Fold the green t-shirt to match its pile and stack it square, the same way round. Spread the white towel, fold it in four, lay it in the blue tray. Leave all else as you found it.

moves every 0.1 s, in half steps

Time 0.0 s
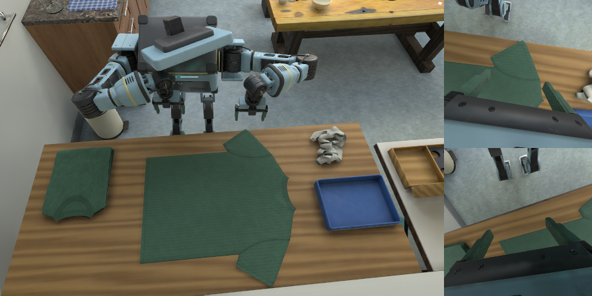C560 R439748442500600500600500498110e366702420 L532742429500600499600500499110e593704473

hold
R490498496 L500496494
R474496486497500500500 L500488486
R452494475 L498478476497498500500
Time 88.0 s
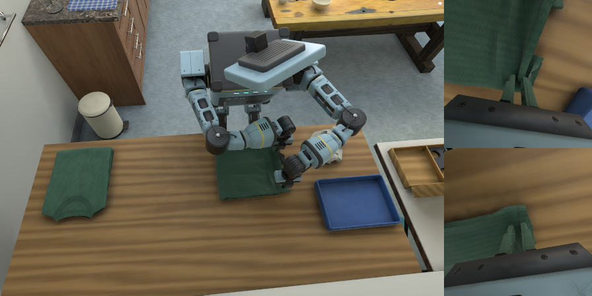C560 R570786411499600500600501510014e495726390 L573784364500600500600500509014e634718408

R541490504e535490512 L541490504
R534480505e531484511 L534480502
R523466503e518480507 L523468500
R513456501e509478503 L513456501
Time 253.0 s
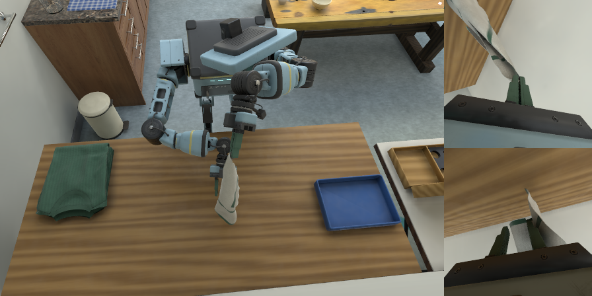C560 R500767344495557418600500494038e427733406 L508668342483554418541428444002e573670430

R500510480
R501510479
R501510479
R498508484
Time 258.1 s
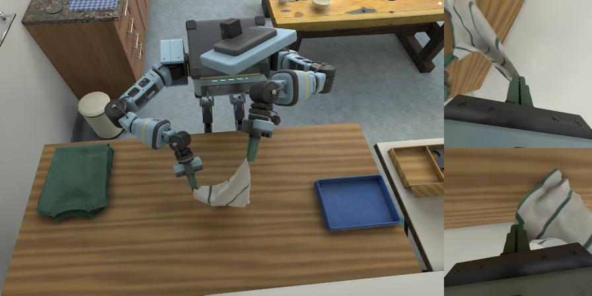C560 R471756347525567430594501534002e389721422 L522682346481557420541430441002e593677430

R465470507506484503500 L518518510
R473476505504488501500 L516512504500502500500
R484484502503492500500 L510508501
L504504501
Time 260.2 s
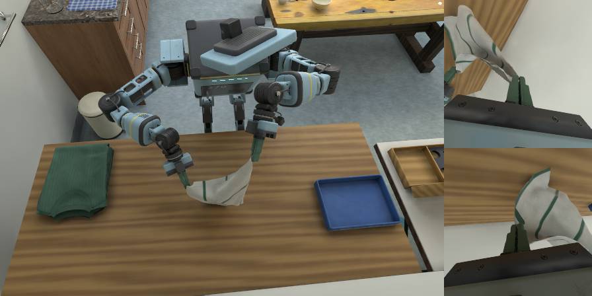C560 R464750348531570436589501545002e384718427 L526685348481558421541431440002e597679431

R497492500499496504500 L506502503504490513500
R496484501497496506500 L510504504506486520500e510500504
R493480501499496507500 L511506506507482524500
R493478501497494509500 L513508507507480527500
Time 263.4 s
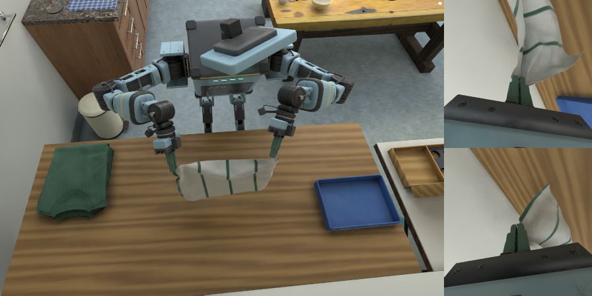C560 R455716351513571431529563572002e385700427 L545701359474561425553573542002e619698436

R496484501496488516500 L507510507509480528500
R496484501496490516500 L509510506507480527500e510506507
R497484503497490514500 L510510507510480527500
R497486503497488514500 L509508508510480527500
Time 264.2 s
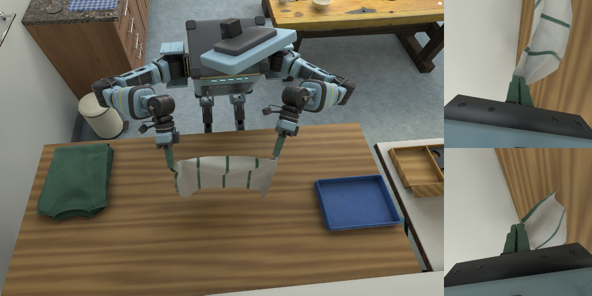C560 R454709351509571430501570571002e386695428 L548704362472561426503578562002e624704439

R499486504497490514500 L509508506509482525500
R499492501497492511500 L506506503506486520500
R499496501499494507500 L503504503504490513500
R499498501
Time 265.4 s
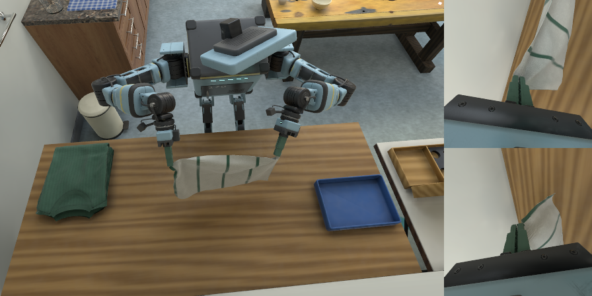C560 R453707352508570429492571570002e386694428 L550706363471560426487574565002e625706440

hold
hold
hold
hold
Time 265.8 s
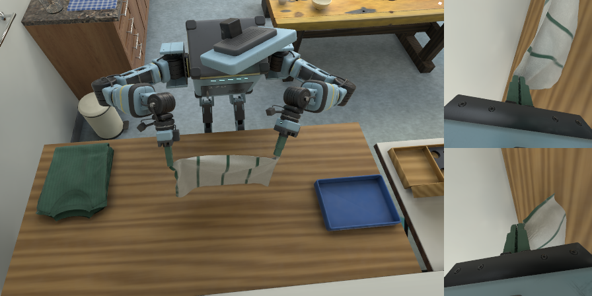C560 R453707352508570429492571570002e386694428 L550706363471560426487574565002e625706440

hold
hold
hold
hold
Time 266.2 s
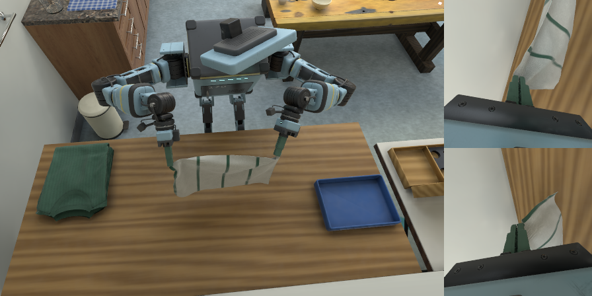C560 R453707352508570429492571570002e386694428 L550706363471560426487574565002e625706440

hold
hold
hold
hold
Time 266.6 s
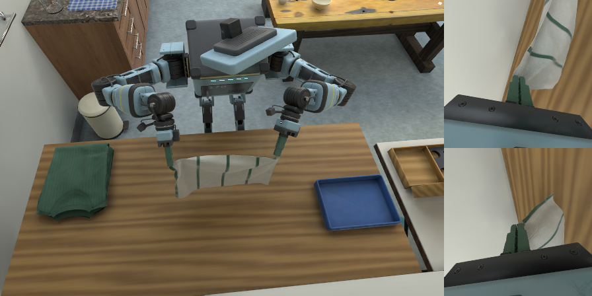C560 R453707352508570429492571570002e386694428 L550706363471560426487574565002e625706440

hold
hold
hold
hold
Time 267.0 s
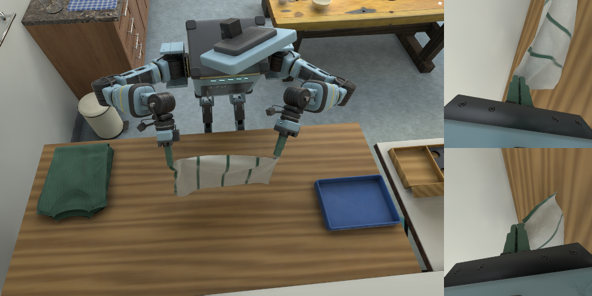C560 R453707352508570429492571570002e386694428 L550706363471560426487574565002e625706440

hold
hold
hold
hold
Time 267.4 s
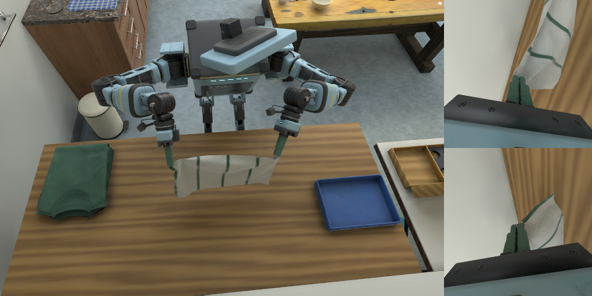C560 R453707352508570429492571570002e386694428 L550706363471560426487574565002e625706440

hold
hold
hold
R507500493499500501500 L507500493
R515500484 L517500486499498501500
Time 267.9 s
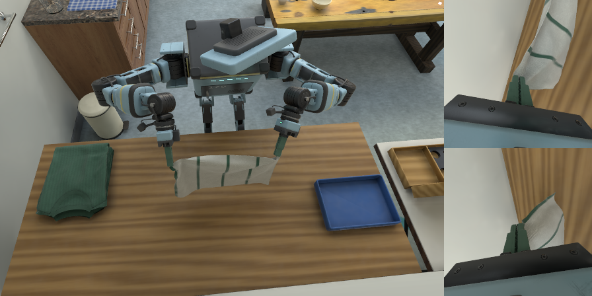C560 R453707352508570429492571570002e387694427 L550706363471560426487574565002e625707440

R525500474497500503500 L529500476
R534500466496500504500 L536500468497498500500
R536502463496500504500 L541500464496498501500e509502508
R535504464496500504500 L539502463
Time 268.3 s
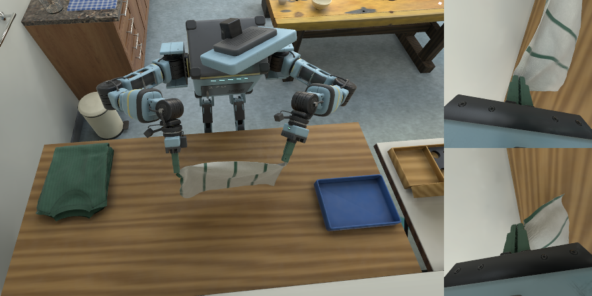C560 R459707346506569428490572568002e394693422 L556706357472559424485575564002e627708441

R532504464 L536502466
R532508464499500504500 L535506464499498501500
R531512463 L535510464
R529518467500500503500 L535518467
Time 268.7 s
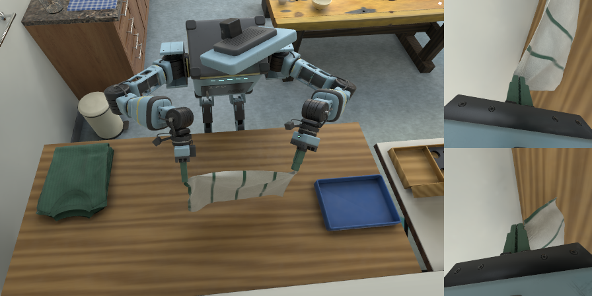C560 R468709336504568427488573567002e403692416 L566707348472558423484576563002e628710442

R524528484500500503500e521504487 L528528486500502500500
R517538503501500504500e510506493 L520542503503502500500
R510546515504500504500e501512496 L511546514503502500500
R504548518506500503500e496512499 L504548521506502500500
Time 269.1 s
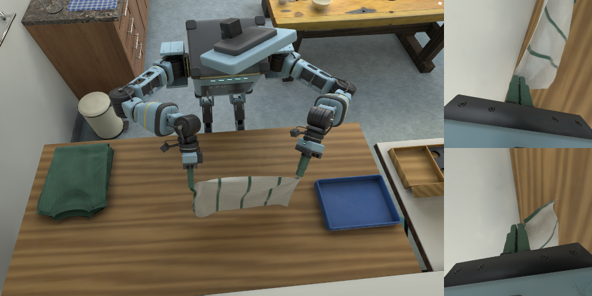C560 R472716335502569428486572568002e406694414 L570714347471559424484575564002e630714444

R499548521506500503500 L502546524506502500500
R499544527506502503500 L499546527506504500500
R498544531506502503500 L498544531507504501500
R496544533507500501500 L498542534507504501500e517510522
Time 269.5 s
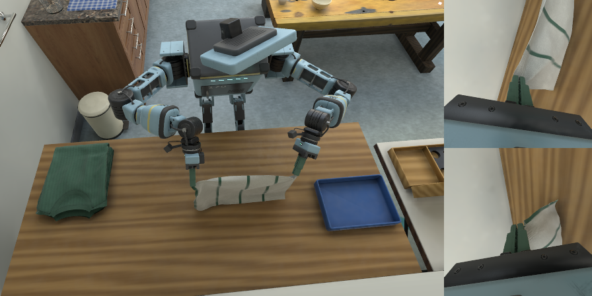C560 R472728342500572431485568571002e404697414 L570726353469562428486572568002e634718449

R495542534509500503500 L496540535506504500500e517508522
R495540534507500504500 L496540535506504500500e517510525
R495540534506502503500 L496540535507504501500
R496540535507502501500 L496538535507504501500
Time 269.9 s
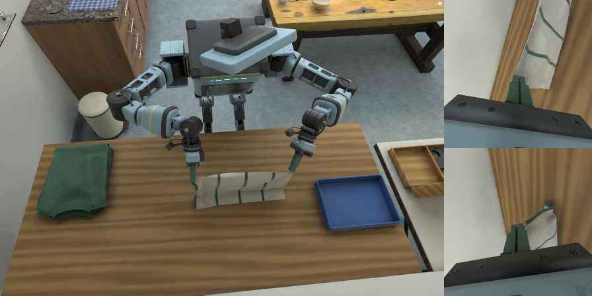C560 R471736349498575434484565575002e401700415 L569734361466565432488569571002e637720454

R496542535509500503500 L496542538507504501500
R496538535509500503500 L498538537506504500500
R495538537509502503500 L496538538507504501500
R495538537509502503500 L495538537507504501500
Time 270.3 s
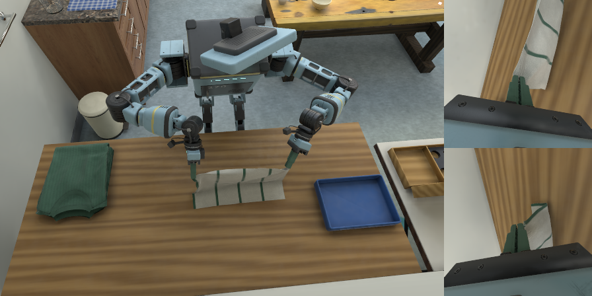C560 R470746357496579439483559579002e399703416 L568743369464568436490565575002e640723459

R495538537507500501500 L496538538507504501500
R496536538507500501500 L496536538507504501500
R496536538509502503500e496506501 L496536541507504501500
R495538540509502503500e494502503 L496536541508504500500
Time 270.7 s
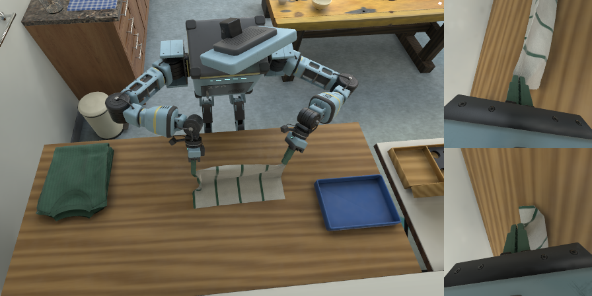C560 R469754366495583444483555582002e397706416 L567752378461570440491562578002e643725464

R495536540509502503500e494508503 L496536541508506500500e510500521
R495534540510502501500 L495534540507506501500e509500523
R495536540510500501500 L495532540507504501500e509502523
R495536540511500503500 L495534542508506500500
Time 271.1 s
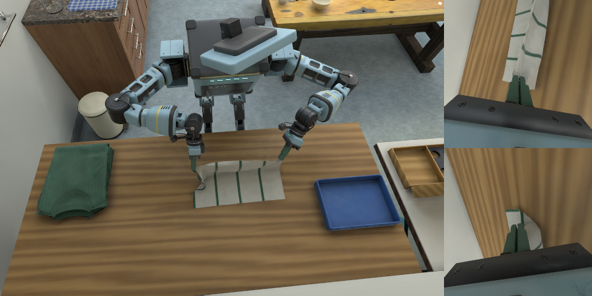C560 R468762375493586450483549586002e396708417 L566759387459573446494557582002e645726469

R496536541511502503500 L496534541508506500500
R496534541509502503500 L496534541508506500500
R495534542509502503500 L496534544510504501500
R493532541510502501500 L495532542509504503500
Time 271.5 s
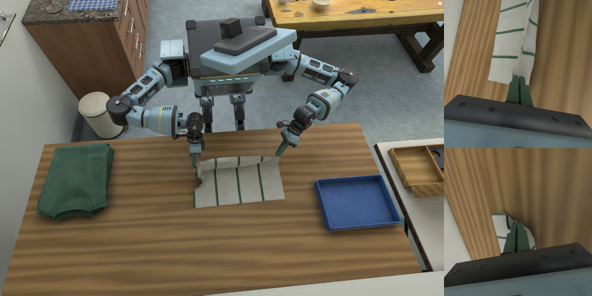C560 R467770384491589456484542589002e396711417 L566767396456577453497551586002e647727474

R495534542511502503500 L495532542507506501500
R495534542510502504500 L495532542508506500500
R495534542509502503500 L496534544510506501500
R495532542511500503500 L496534544510506501500
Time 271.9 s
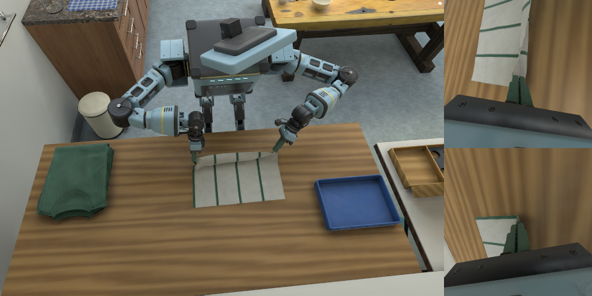C560 R466776393489592462484536592002e396715417 L564773404454579459500547588002e648728479

R495532542511502503500 L493532544510506501500
R495532542511502503500 L495532542510506501500
R496532544511502503500e503510497 L495530545510506501500
R495528545511502503500 L495526548510506501500
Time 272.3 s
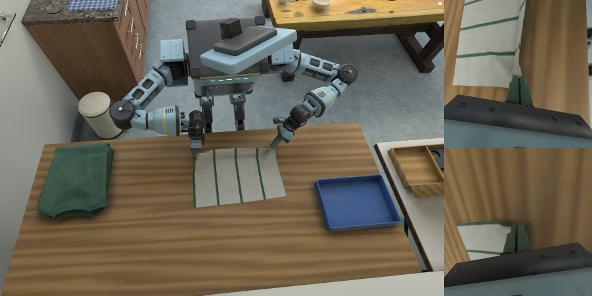C560 R464784404486595471485527595002e396719417 L563782416451581468504539592002e649728483

R495524548513502504500 L496522550510506501500
R495520548514502505500 L495520548508506500500
R496514535511502506500 L496514535506504500500
R497508523509502503500 L497508523
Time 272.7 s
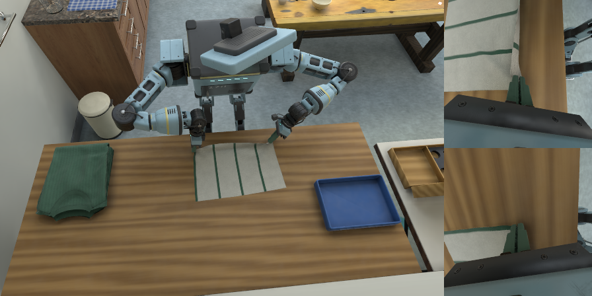C560 R463788413483596480485518597002e398721416 L562786425450582474508534594002e650728487

L499504510503502500500
hold
R500502500
hold
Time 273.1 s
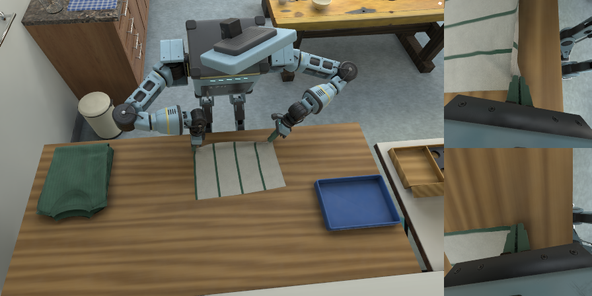C560 R463789415482597482486516598002e398722416 L562786427449583476509533594002e650728487

hold
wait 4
R500502500500500500512 L500500500500500500512
hold
hold
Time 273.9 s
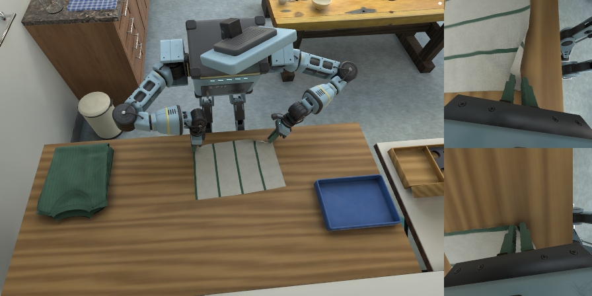C560 R463789415482597482486516598014e398722416 L562786427449583475509533594014e650728487

hold
R499500501500500500506 L500500503500500500506
R497500509506500500500 L499500510504502499500
R497502517511502500504 L499502518510506498504
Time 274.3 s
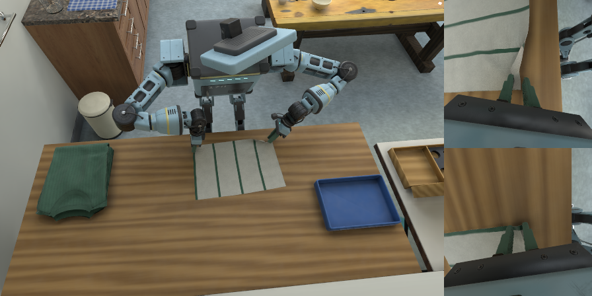C560 R463789415482597484486514598020e397722416 L562786428450583477509532594020e650728487

R497502528517504500500 L500502528516510496500
R495502537523504500500 L503500537520512494500
R493500538521504498500 L500498540520512494500e500492489
R496496535518504498500 L500496537517510494500
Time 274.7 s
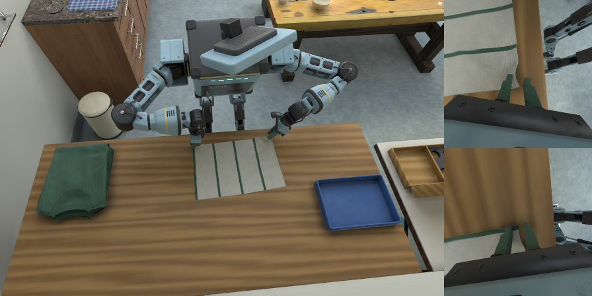C560 R462789422482598497489501599024e396723417 L562787434451587490517520596024e649727486

R497486525514508497500 L503488525511512491500
R502476513510510496500e489484506 L504480513504512490500
R506470503504510496500e496478501 L506474503501512490500
R508468497500510497500 L507472499499510493500
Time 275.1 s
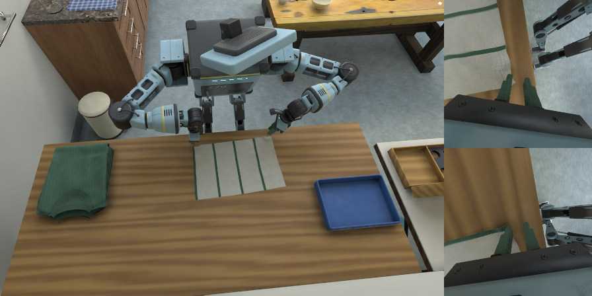C560 R462785426486599507496492600024e394720418 L563782439457590501527512595024e649726483

R510468496500508497500 L510472496497508494500
R511468494500508497500 L510472496497506494503
R511468491499506499500 L508474494499506496500
R510470490499504499500 L508476494499506496500
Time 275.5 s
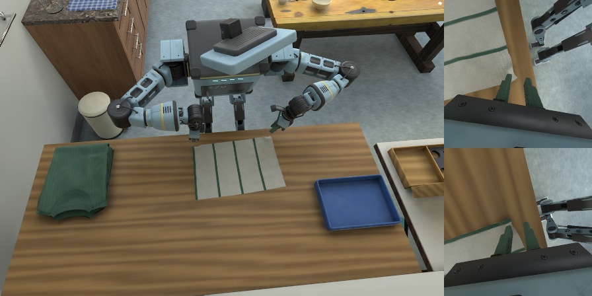C560 R464778425488599507501493600024e395717417 L565777438461592501532513594027e649724482

R507480493500504500500 L506482494
R503488494500504500500 L503490497
L501496499
R500498500
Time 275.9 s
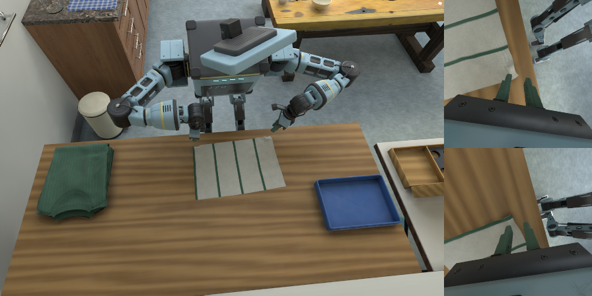C560 R466774423488599507504493600024e395715417 L566773437462593501534513593027e649723482

hold
hold
B500501500
B502506500
B505514500
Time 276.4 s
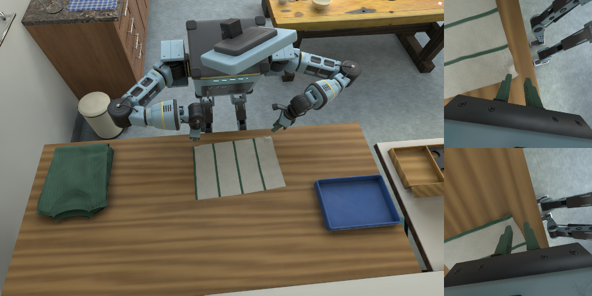C560 R467774423489599507504493600024e396715417 L567773437462593501534513593027e650723482

B508521500
L504502499500502500500 B509525500
B509523500
B507517500
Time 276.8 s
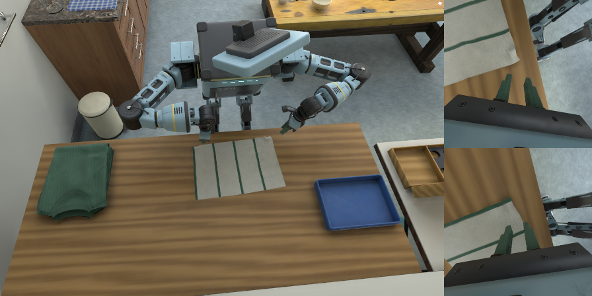C560 R477774421488599507504493600024e406715414 L577774434462593501535513593027e660723479

B503508501
hold
hold
hold
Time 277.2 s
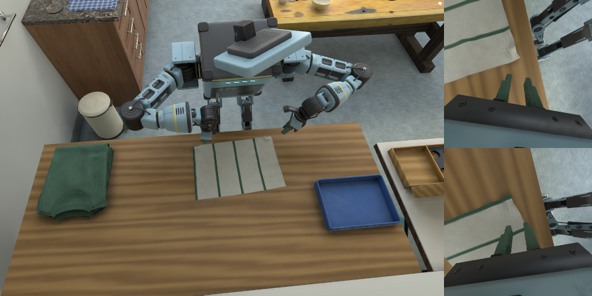C560 R479774420488599507504493600024e409715414 L579773434462593501535513593027e662723478

hold
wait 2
L500500500
hold
hold
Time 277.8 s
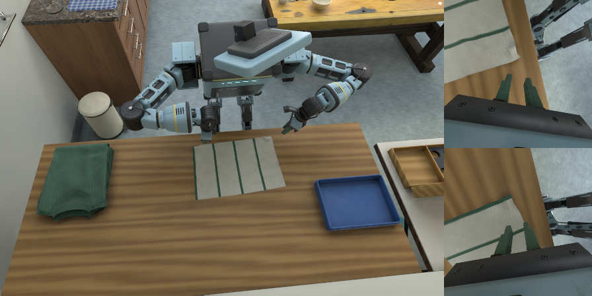C560 R479774420488599507504493600024e409715414 L579773434462593501535513593027e662723478

R513498501499506499503 L500498486499504499500
R528496503499514499504 L501494467496510496500
R548494505497522497500 L501492448493518493500
R562492508496530496500 L501490434491522492504
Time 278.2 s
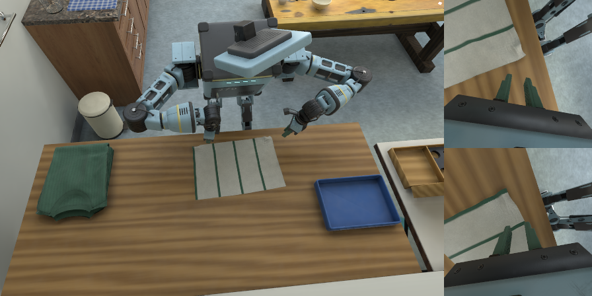C560 R483774421490599507511494599028e414715410 L579773429464593501540514591027e661725472

R568492508496532496500 L501492428493524490500
R568494508496532496503 L501494431491524489505
R568496508494532494500 L499494435490524490500
R568496508494532494500e565492477 L499496435490526490500e473496448
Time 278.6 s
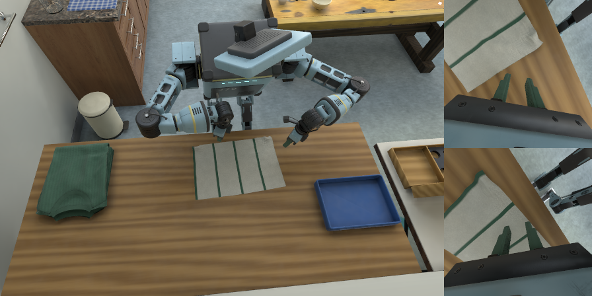C560 R500772423495600505537498593031e428715404 L579771412473596501559516579032e655726459

R568498508496532496500 L498500436490526490500
R568498508496532496503 L498500439490524490504
R571500508494534494500 L498500442491524489500
R569500509494534494500 L497500443493524490500
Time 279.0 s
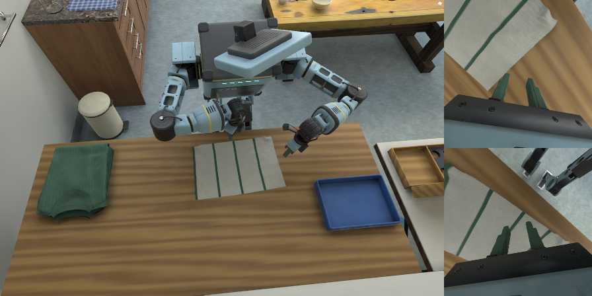C560 R516772424499600501559500580034e443714400 L579770398480598499575515565036e648726448

R568502511497532497500 L495502445494524492500
R568504508497532500503 L495504448496522493500
R568508508499532501500 L494508452496522493500
R569510512500534500500 L492510453497522492504
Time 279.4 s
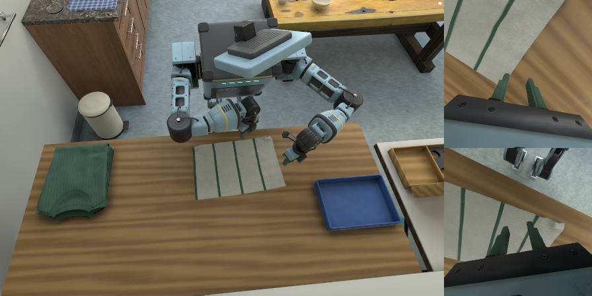C560 R531773426499600500578501563037e460715399 L578771386486599499586512550036e641726439

R569514512500534500500 L491514455499522493500
R568518511500532500503 L490516453499524493500e466496469
R568520511500532500500 L490520456499522493500e464498471
R569522512499534501500 L488520458496522493500e464500471
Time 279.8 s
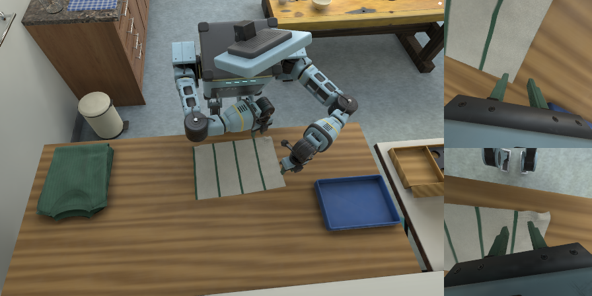C560 R545776428498600500590502544040e476717401 L576774377491600500593508535040e633726432

R569526512499534501500 L487526462497524492500
R567524512500530500500e562510522 L488522463499522493500
R550518509500522500500 L490518473499516496500
R531512505499514499503 L493512485497510497500
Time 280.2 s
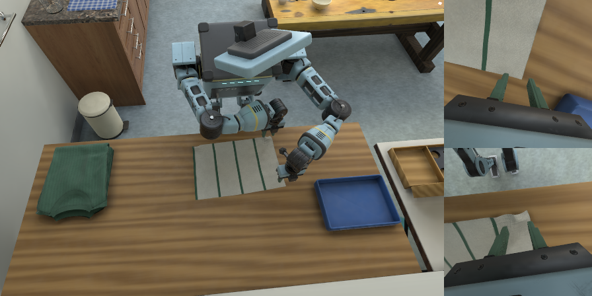C560 R559781431497600500598503521040e490720406 L573779369496600500598503519040e626727427

R514506503 L497506494
R504502501500502500500
hold
hold
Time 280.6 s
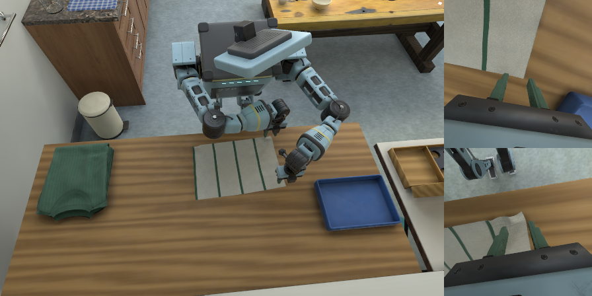C560 R562782431497600500599503516043e491720407 L573780368497600499599503516040e625727426

hold
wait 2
R500504500 L497506500
R500510500 L497510500
R497518500 L494518500
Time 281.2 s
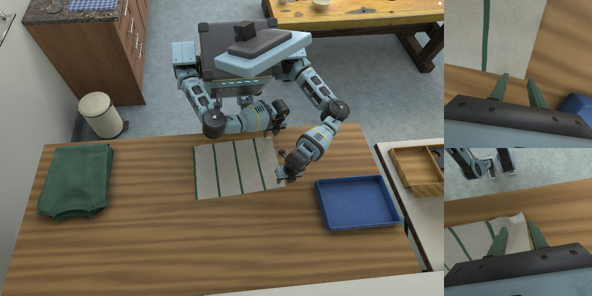C560 R562783431497600500599503516043e491721407 L572782368497600500599503516040e625728426

R497522500 L494522500
R499526501 L494526500
R501526501 L497526500
R500526500 L499526501
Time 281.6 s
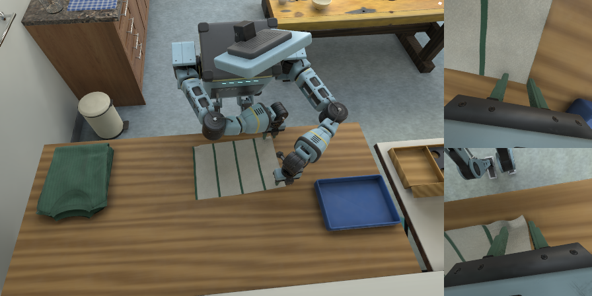C560 R562789432497600500599503516043e491724407 L571787368497600500599503517040e624731426

R500526500 L500524500
R500518500 L500516500
R500510500 L500510500
R500506500
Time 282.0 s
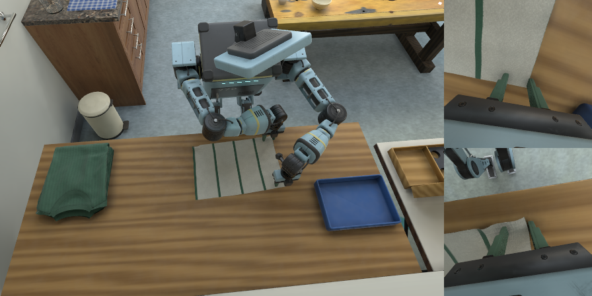C560 R562793432497600500599503517043e491726407 L571790368497600499599503517040e624732426

L500506500
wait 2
R497504497 L497506500
R494504497500500500493 L494506500501500501495
R491504497 L493506499
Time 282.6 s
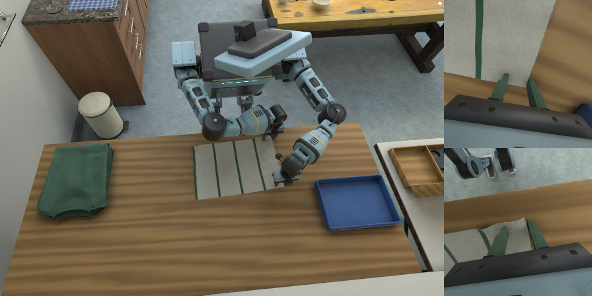C560 R562793432497600500599503517042e491726407 L571790368498600499599502517038e623732426

R491504497500500500492 L490506499500500500494
R493504499 L490506499
R493504499500500500494 L492506500501500501493
R491504497 L493506499
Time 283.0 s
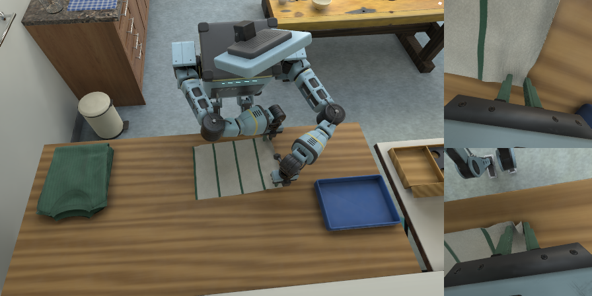C560 R560793431497600499599503516022e490726407 L569790368498600500599502517024e622732425

R493506499501500499495 L493506499500500500493
R491506497 L492506500
R491506497500500500493 L492506500500500503494
R491506497 L490506499
